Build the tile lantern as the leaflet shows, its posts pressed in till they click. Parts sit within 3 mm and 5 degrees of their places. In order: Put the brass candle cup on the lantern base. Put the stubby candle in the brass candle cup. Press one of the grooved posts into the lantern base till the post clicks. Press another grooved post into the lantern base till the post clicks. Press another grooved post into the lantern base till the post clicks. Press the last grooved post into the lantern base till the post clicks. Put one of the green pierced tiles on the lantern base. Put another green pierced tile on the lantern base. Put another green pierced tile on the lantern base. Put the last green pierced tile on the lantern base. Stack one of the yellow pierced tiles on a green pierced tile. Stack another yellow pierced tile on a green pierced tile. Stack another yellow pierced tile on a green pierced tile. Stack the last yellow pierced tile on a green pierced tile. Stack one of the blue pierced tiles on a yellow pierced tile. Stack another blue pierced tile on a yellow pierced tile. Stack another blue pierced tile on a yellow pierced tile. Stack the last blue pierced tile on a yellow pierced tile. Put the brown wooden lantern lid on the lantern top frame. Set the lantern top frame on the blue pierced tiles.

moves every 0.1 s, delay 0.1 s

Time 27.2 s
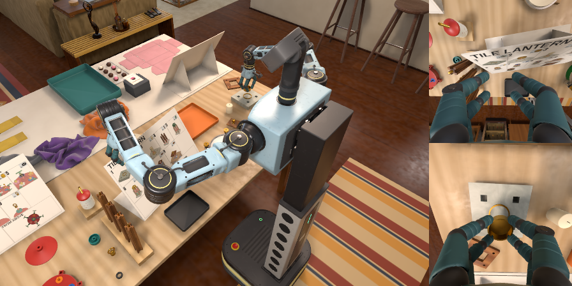C546 R543769617500600500433500425022t519481630i519519630m481519630r481480631e603690571 L412717438500600500569500573036t519526631i519474631m481474631r481526631e460682378

R502510498i502483493m502482493r502518493
R502507497i502483493m502482493r502518493
R502505497i502483493m502482493r502518493
R502503498i502483494m502482493r502518493
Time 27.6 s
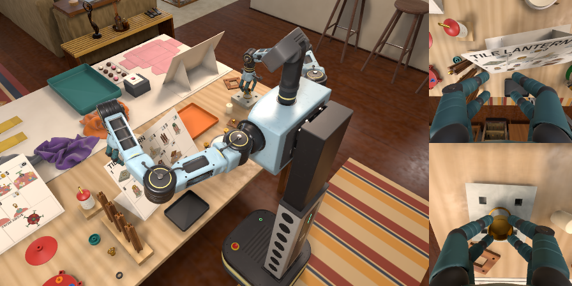C546 R543774617500600500434500425022t519481630i519519630m481519630r481480631e602691571 L412717439500600500569500573036t519526631i519474631m481474631r481526631e460682378

Ri502483494m502482493r502518493
Ri502483493m502482493r502518493
Ri502483493m502482493r502518493
Ri502482493m502482493r502518493
Ri502483493m502482493r502518493
Ri502483493m502482493r502518493
Ri502483493m502482493r502519493
Ri502483493m502482493r502519493
Ri502483493m502482493r502518493
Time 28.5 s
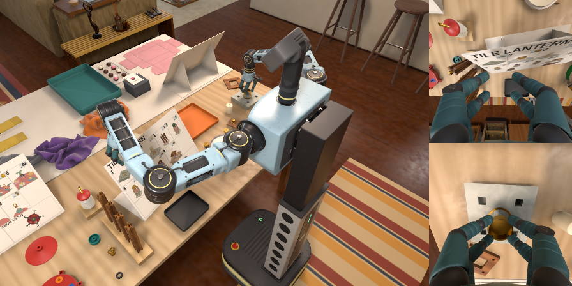C546 R543774617500600500433500425022t519481630i519519630m481519630r481480631e602692570 L412717439500600500569500573036t519526631i519474631m481474631r481526631e460682378

R502502498i502483493m502482493r502518493
R503507498i502483494m502482493r502518493
R504511497i502483494m502482493r502519493
R504514497i502483493m502482493r502519493
R504513497i502482493m502482493r502518493
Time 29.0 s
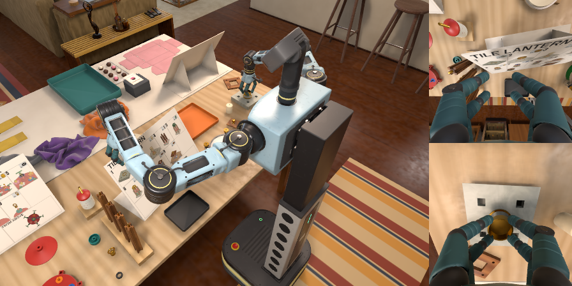C546 R543777617500600500433500425022t519481630i519519630m481519630r481480631e602693570 L412717439500600500569500573036t519526631i519474631m481474631r481526631e460682378

R503511498500500500500i502482493m502482493r502518493
R503507498i502482493m502482493r502518493
R502504498i502483493m502482493r502519493
Ri502483493m502482493r502519493
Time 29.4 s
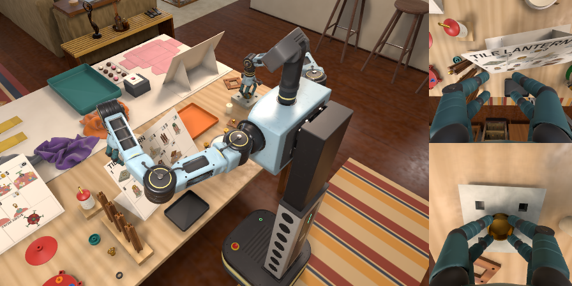C546 R544781617500600500433500425022t519481630i519519630m481519630r481480631e601694570 L412717439500600500569500573036t519526631i519474631m481474631r481526631e460682378

Ri502483493m502482493r502519493
Ri502483493m502482493r502519493
Ri503483494m502482493r502519493
Rt499505498i501491497m501491497r501510497
Rt500501500i500501500m500501500r500499500
Rt500498500i500502500m500502500r500498500
Rt500496500i500504500m500504500r500496500
Rt500491500i500508500m500508500r500492500
Rt500490500i500510500m500510500r500491500
